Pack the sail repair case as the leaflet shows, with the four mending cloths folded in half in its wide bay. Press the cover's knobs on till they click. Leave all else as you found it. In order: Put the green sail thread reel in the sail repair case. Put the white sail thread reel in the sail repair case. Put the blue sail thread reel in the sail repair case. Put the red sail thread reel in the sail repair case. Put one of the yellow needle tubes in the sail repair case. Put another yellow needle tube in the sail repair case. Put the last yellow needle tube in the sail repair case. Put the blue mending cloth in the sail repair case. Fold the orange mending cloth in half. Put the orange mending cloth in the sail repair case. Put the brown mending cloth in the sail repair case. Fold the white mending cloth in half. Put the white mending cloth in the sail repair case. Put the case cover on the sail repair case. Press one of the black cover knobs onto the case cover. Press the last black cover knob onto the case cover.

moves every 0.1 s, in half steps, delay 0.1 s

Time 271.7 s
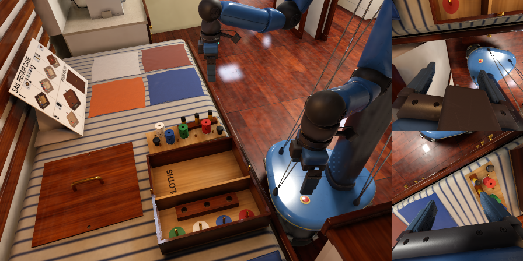C545 R509640473500600500495500400094e580603503 L565652361500600500505500600094e620616415

hold
B502500498
B509502492
B517503484
B525504478
B530505474
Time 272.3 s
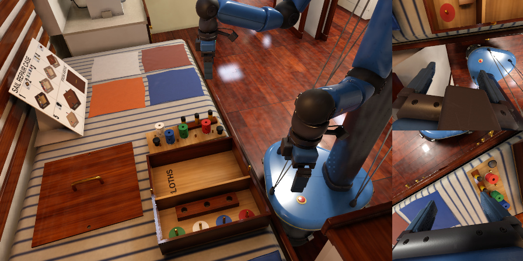C545 R504640477499600500491500400094e575603505 L555652363500600500509500600094e611616415

B532505472
L498500500 B531505472
B527504474
B522503479
B514502487
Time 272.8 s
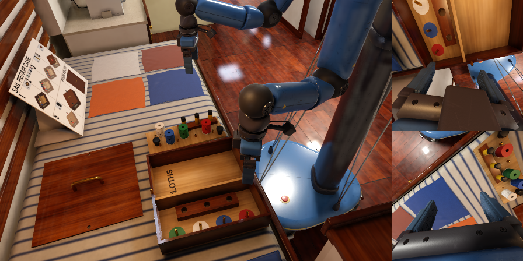C545 R488641490500600500481500402094e563603510 L528652371500600500519500598094e590616417

B506501494
hold
hold
hold
hold
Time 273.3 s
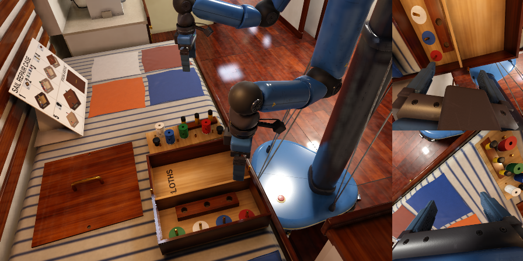C545 R488640491500600500480500402094e562603511 L526652372500600500520500598094e588616417

hold
L492502508500506500500
L486500518500514500500
L480500530500522500500
L474502535500528500500
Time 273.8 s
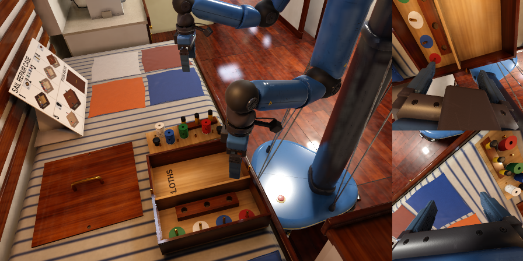C545 R487640491500600500480500402094e562603511 L523652376500600500529500596094e588616417

L470502538500530500500
L471502540500530500500
L471502540500530500500
L470502538500530500500
L470502538500530500500
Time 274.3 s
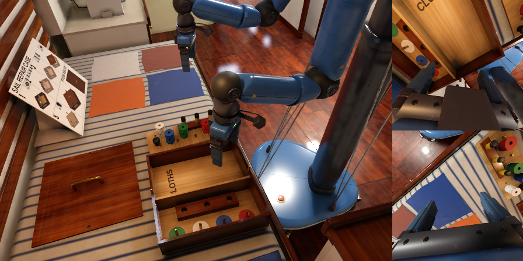C545 R487640491500600500480500402094e562603511 L515653387501600499555500583094e586616416

L470502538502532501500
L471502540502532501500
L471502540500530500500
L470502538500530500500
L470502538500530500500
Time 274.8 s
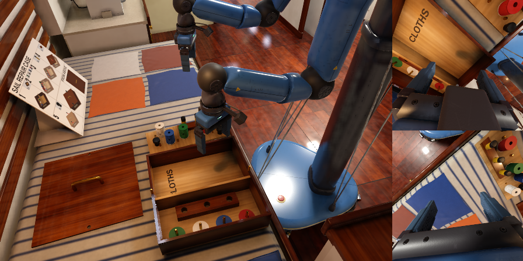C545 R487640491500600500480500402094e562603511 L507654398500600500577500564094e581616416

L471502540500530500500
L471502540500530500500
L468502539500530502500
L470502538502530501500
L474500535502528500500
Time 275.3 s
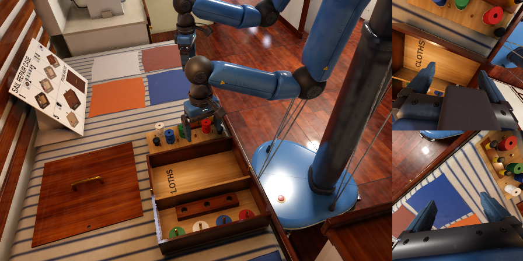C545 R487640491500600500480500402094e562603511 L498655408500600500592500539094e575616416

L477502530500524500500
L481502523500518500500
L488500517500512500500
hold
hold
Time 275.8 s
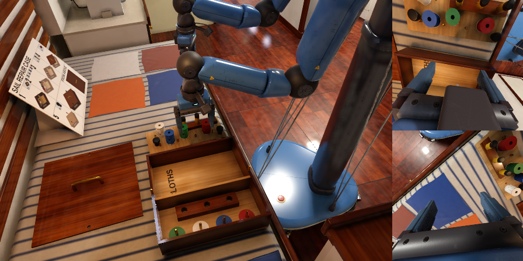C545 R487640491500600500480500402094e562603511 L494655414500600499597500524094e571615417

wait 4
L502500500
hold
hold
hold
L491500513500502500495
L480500528500502500485
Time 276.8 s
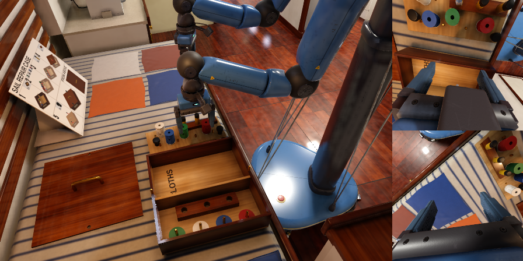C545 R487640491500600500480500402094e562603511 L494655414500600500597500525094e571615417

L467504543500500500500
L460510553500500500473
L459516560
L463522559500500500491
L470536553502500501500
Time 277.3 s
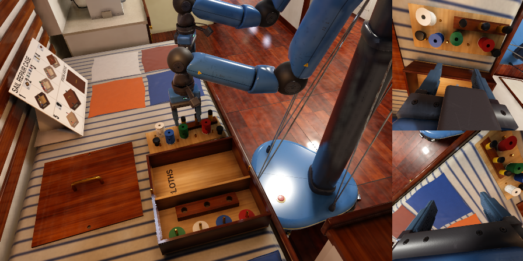C545 R487640491500600500480500402094e562603511 L484658428501600499597500524059e562613420

L478546543502500501497
L488540528
L496526516
L499514506
hold
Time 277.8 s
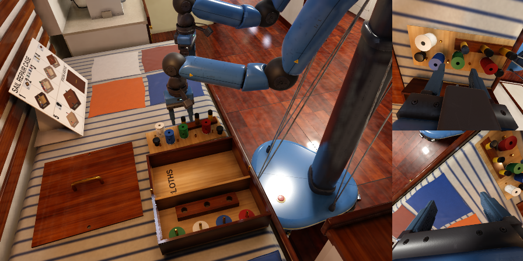C545 R487640491500600500480500402094e562603511 L480667436500600500597500524054e559612422

hold
hold
L500508500500500502497
L500518500500500502491
L502528501
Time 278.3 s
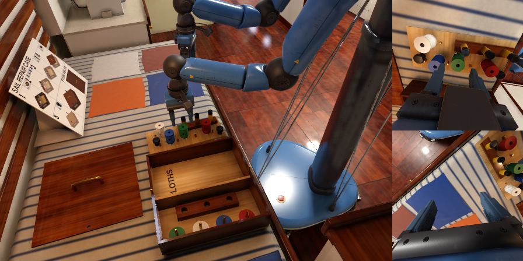C545 R487640491500600500480500402094e562603511 L480670436499600500597500524054e559612422

L500534502
L500538500
L500536500
L500528500
L500516500
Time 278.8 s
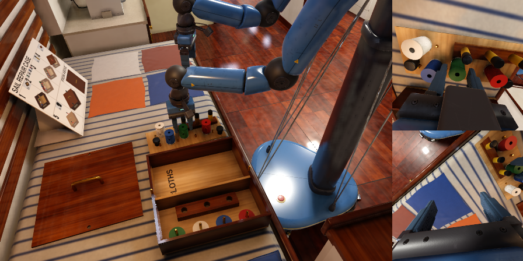C545 R487640491500600500480500402094e562603511 L480679436500600500597500524045e559612422

L500506500
hold
hold
L502500500500500500496
hold
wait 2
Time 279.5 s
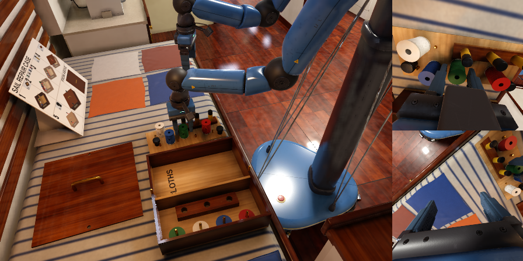C545 R487640491500600500480500402094e562603511 L480680436499600500597501524044e559612422

L500498500500500500496
hold
L500500500500500500496
hold
L500500500500500500496
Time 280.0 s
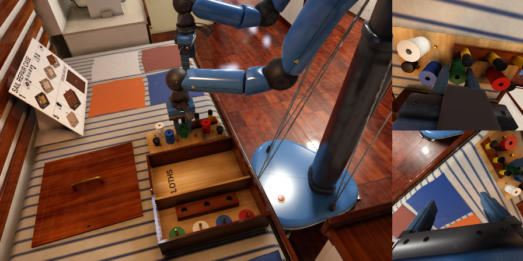C545 R487640491500600500480500402094e562603511 L480680436499600500597501524035e559612422

hold
hold
L500480500
L500458500
L501436496
L501422487
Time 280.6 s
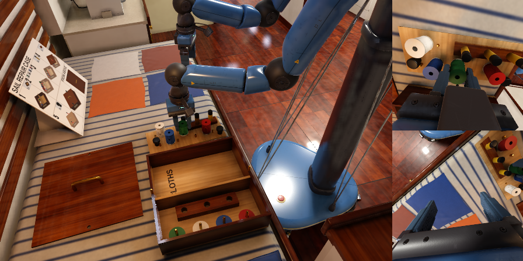C545 R487640491500600500480500402094e562603511 L480672436499600500597501524035e560612422

L502424465
L502438442
L502462423
L501484413
L500496409
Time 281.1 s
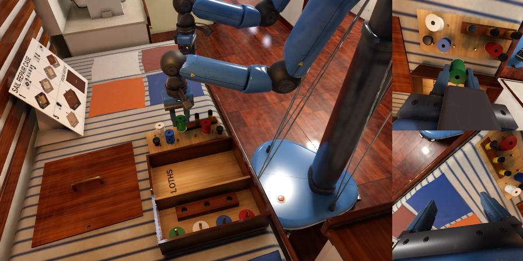C545 R487640491500600500480500402094e562603511 L481658419499600501597500524035e560612418

L498500410
L496500410
L496498410
L498500410498500499506
L498500410
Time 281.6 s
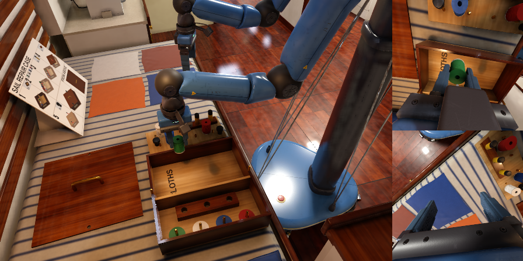C545 R487640491500600500480500402094e562603511 L480658395500600501597500524035e557611411

L496498410
L496498410
L496498408
L498500410
L498498410
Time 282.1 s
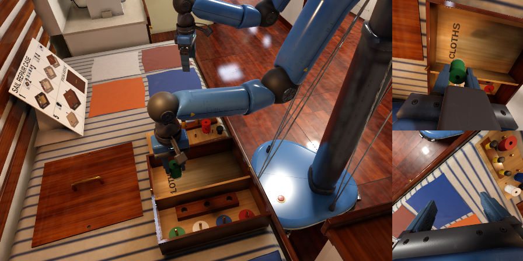C545 R487640491500600500480500402094e562603511 L479658370500600500597500524035e552608401

L498498410
L500500418
L501504428
L503506446
L504506464
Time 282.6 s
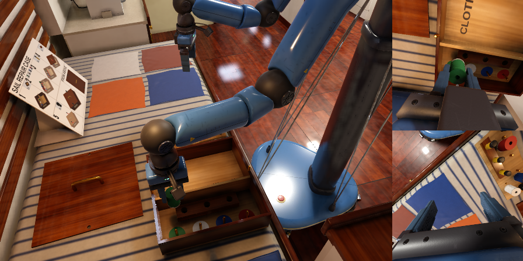C545 R487640491500600500480500402094e562603511 L479659349500600500597500524035e547602391

L502502483
hold
hold
hold
hold
L500504492
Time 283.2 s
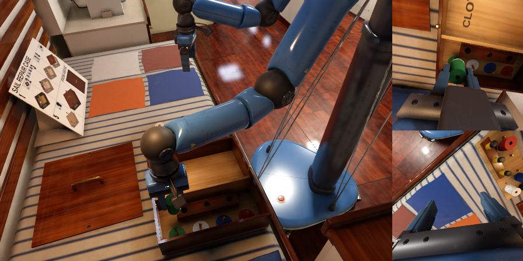C545 R487640491500600500480500402094e562603511 L479660346500600500597500524035e546602390

L501508479
L501514469
L500522465
L502534473
L502540485
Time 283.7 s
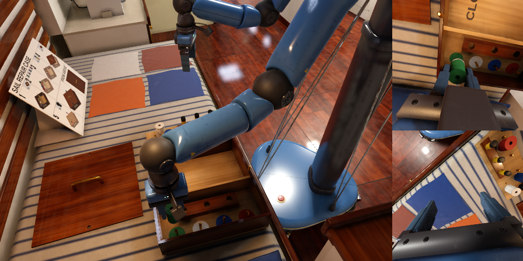C545 R487640491500600500480500402094e562603511 L479664340500600500597500524035e544599386

L501532494500500498500
L500520498
L500508500
hold
hold
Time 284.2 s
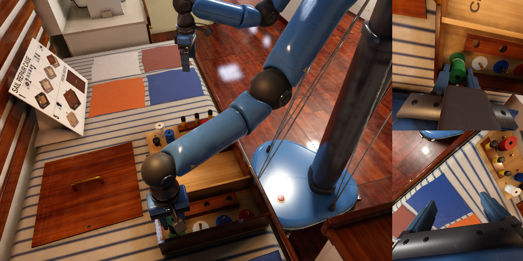C545 R487640491500600500480500402094e562603511 L479671338501600500597499524035e543597384

hold
L500502500
L500506500
L500508500
L500510500
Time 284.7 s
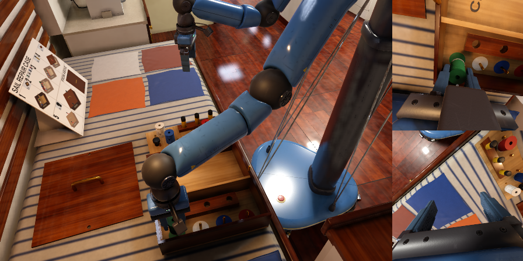C545 R487640491500600500480500402094e562603511 L479672338501600500597499524035e542597384

L500510500
L502510501
L502512501
L500510502
L500510502
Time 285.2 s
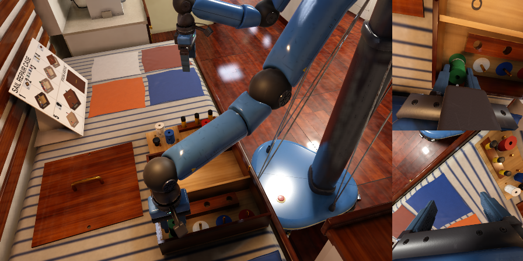C545 R487640491500600500480500402094e562603511 L479675338501600500597499524035e542596384

L500510502
L500510502
L500510502
L500498500500500500500
L502492501
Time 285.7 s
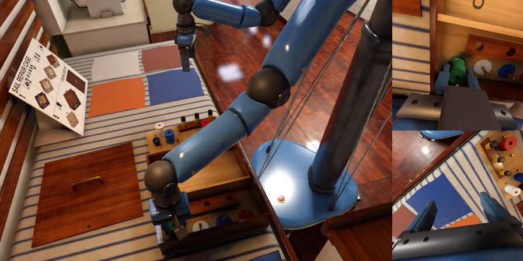C545 R487640491500600500480500402094e562603511 L479677338501600500597499524035e541596383

hold
hold
L500500502
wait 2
L502502501
L502506501
L502508501
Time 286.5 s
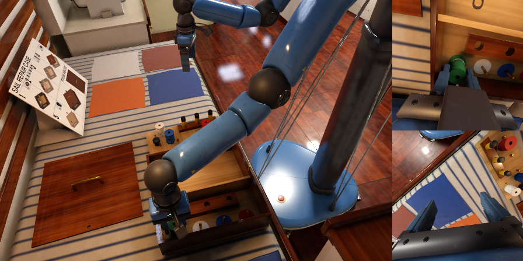C545 R487640491500600500480500402094e562603511 L479677338501600499597499524035e541596384

L502508501
L502508501
L500508502
L500508502
L500508502
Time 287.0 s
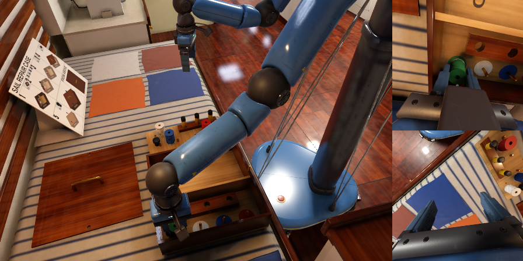C545 R487640491500600500480500402094e562603511 L480679338501600499597499524035e540595383

hold
hold
hold
L500500500
hold
hold
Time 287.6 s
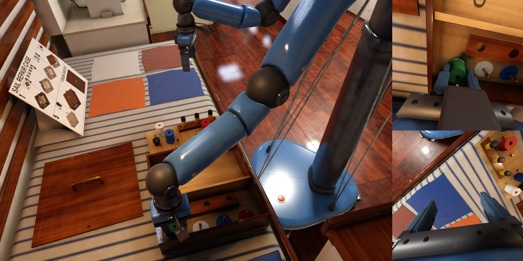C545 R487640491500600500480500402094e562603511 L479680338501600500597499524035e540595383

hold
L500500500500500500510
hold
hold
hold
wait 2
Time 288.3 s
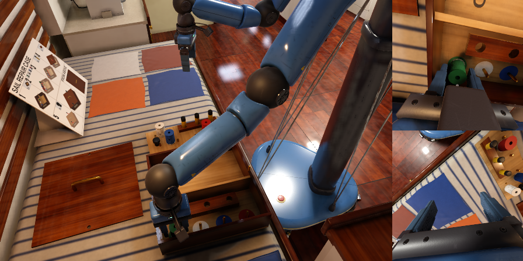C545 R487640491500600500480500402094e562603511 L479680338501600500597499524045e540595382

L500496500
L502482501
L503466503
L502444508
L498430515
L495442540
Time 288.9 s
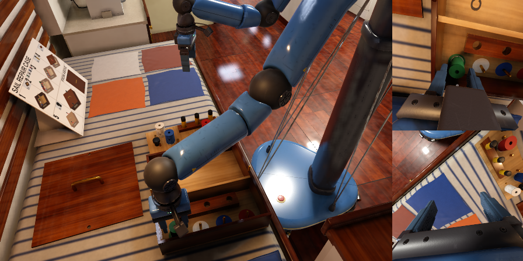C545 R487640491500600500480500402094e562603511 L480671339501600499597499524045e544599386

L492462566
L489482581
L488492583
L488498583
L486500584
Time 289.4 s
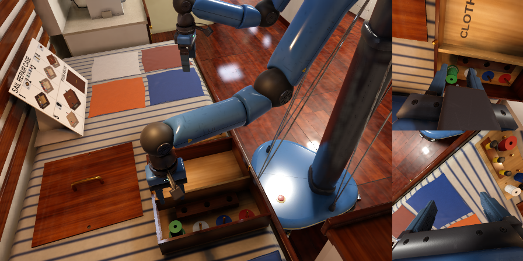C545 R487640491500600500480500402094e562603511 L477663358501600499597499524045e547604397

L483500582
L481500583
L481500583
L481502583
L481500583
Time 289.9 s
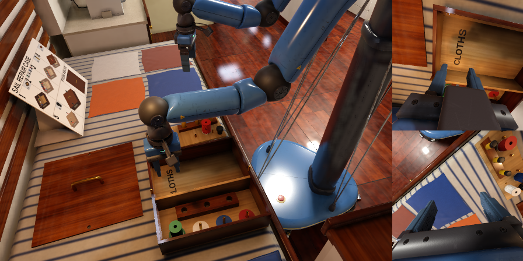C545 R487640491500600500480500402094e562603511 L472663381501600499597499524045e548606406

L481500583
L481500581
L479500581
L479500581
L479502581
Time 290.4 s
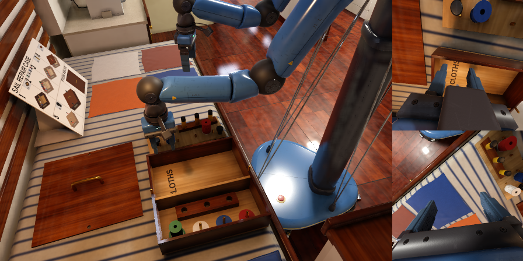C545 R487640491500600500480500402094e562603511 L467664404501600499597499524045e545606413

L479502581
L479500583
L481504583502498501500
L480508579
L480514571
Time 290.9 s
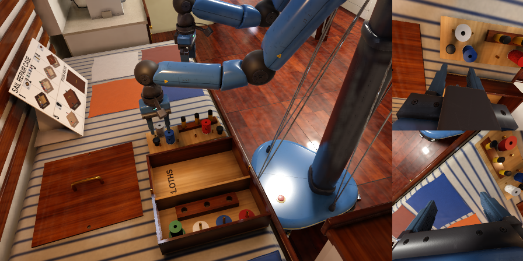C545 R487640491500600500480500402094e562603511 L461665426501600500597499525045e540603421

L484520562500500502500
L489518546
L491514531
L496518516
L499526504
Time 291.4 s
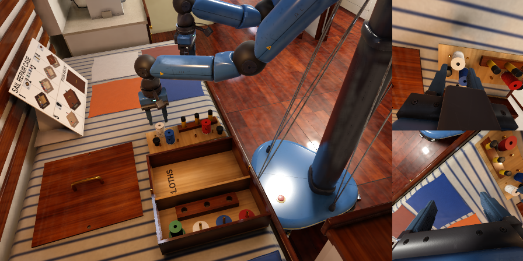C545 R487640491500600500480500402094e562603511 L457670440500600500597500525045e535599426

L500530500
L502532500
L502530500
L500528500
L500522500
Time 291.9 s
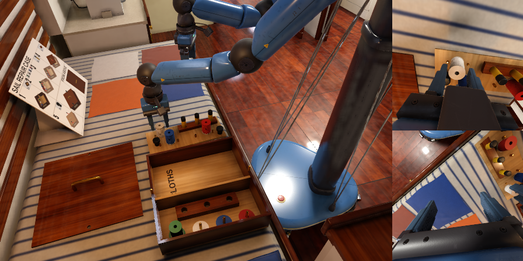C545 R487640491500600500480500402094e562603511 L458678440500600500597500525045e533598427

L500514500
L500506500
hold
hold
L502500500500500500496
hold
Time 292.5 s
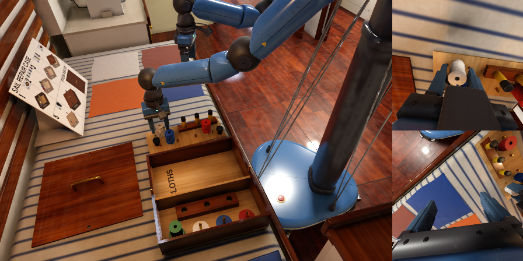C545 R487640491500600500480500402094e562603511 L457681440500600500597500525045e532597427

hold
L500498500500500500496
hold
L500500500500500500496
hold
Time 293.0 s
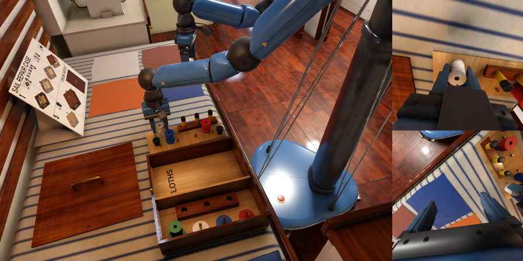C545 R487640491500600500480500402094e562603511 L458681440500600500597500525034e532597427

L500500500500500500496
hold
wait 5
L498500500
hold
hold
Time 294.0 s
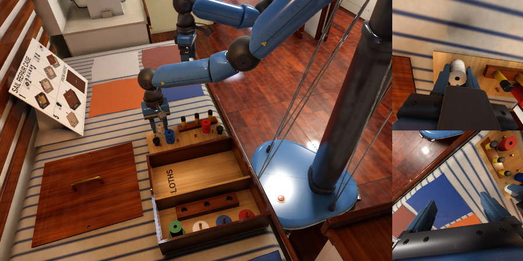C545 R487640491500600500480500402094e562603511 L457681440500600500597500525034e532597427

hold
L500482500
L500460500
L501438498
L502422493
L510424475
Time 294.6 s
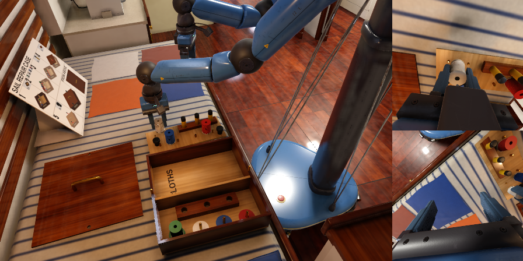C545 R487640491500600500480500402094e562603511 L457671440500600500597500525034e536600426

L520434454
L527458436
L531478424
L532492420
L533498418
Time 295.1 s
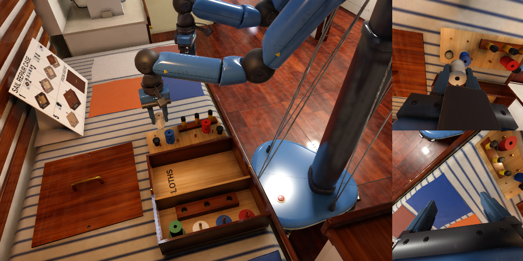C545 R487640491500600500480500402094e562603511 L463658424500600500597500525034e544605419

L533500418
L534500420
L534500420
L534500422
L534500422
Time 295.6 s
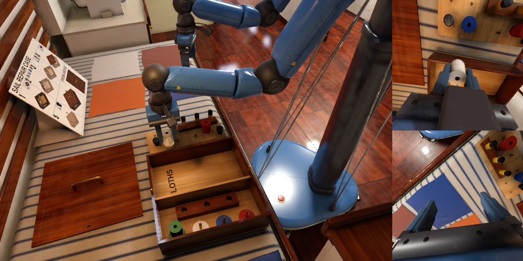C545 R487640491500600500480500402094e562603511 L473658402500600500597500525034e552609412

L536500419
L534498420
L534500420
L534500420
L534498420
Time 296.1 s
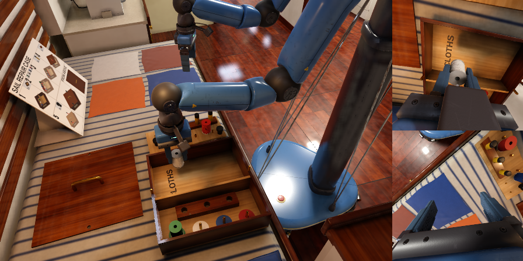C545 R487640491500600500480500402094e562603511 L482658380500600501597500525034e557610405

L532498420
L532498420
L532500420
L532502420
L530512421
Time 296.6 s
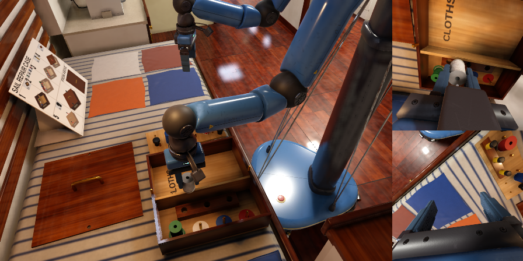C545 R487640491500600500480500402094e562603511 L491658357500600501597500525034e558609398

L527524427
L522540445
L512550466500502500500
L504544484
L501532496
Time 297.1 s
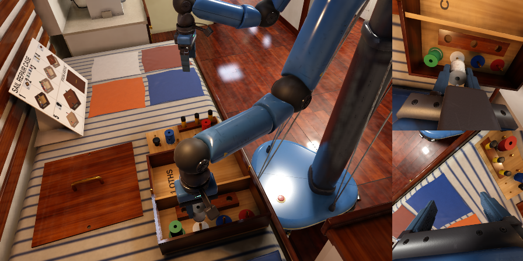C545 R487640491500600500480500402094e562603511 L496668342500600501597500524034e558608392

L500516502
hold
hold
hold
L500500500
L500504500
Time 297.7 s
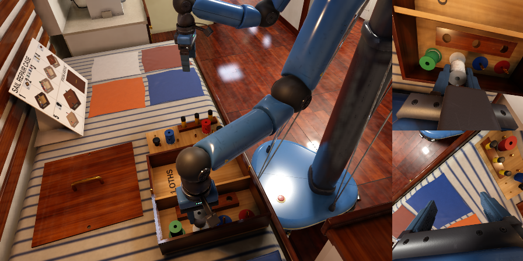C545 R487640491500600500480500402094e562603511 L496671342500600501597500524034e558608393

L500508498
L502510500
L502510500
L500510500
L500510500
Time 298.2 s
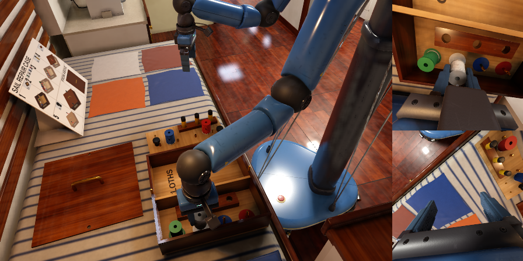C545 R487640491500600500480500402094e562603511 L496674342500600501597500524034e558608392

L500510502
L500510502
L500510500
L500510500
L500510500
